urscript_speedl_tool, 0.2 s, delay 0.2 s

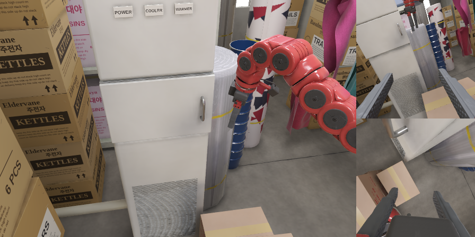R 182 516 709, -9 98 19, 43 -13 89, 62. L 158 580 155, -1 7 100, 97 24 -1, 80. Camera 1511, -1 59 81, 100 1 0

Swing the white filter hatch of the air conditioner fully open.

speedl(in_tool([0.030, -0.097, -0.034, -0.07, 0.23, 0.60]), a=5) # right
rq_move(83) # right
speedl(in_tool([-0.001, 0.000, -0.002, 0.00, 0.00, 0.00]), a=5) # left
rq_move(0) # left
